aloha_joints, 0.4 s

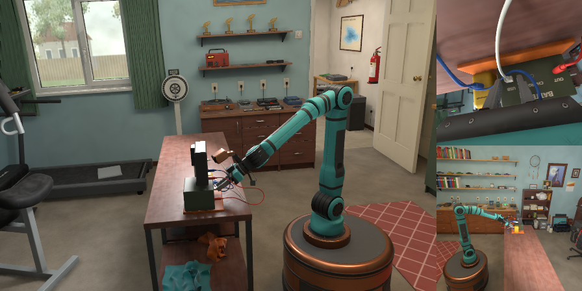R joints -26 -8 124 -60 26 75, 667 202 60, 80 -3 -59, 4 100 0, 32. Base. Camera 769 1656 734, -7 -95 -31, -99 9 -5
[-0.457, -0.141, 2.167, -1.052, 0.461, 1.315, 0.29, 0.000, 0.000, 0.000]

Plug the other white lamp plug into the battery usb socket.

[-0.513, -0.237, 2.187, -0.963, 0.544, 1.240, 0.29, 0.000, 0.000, 0.000]
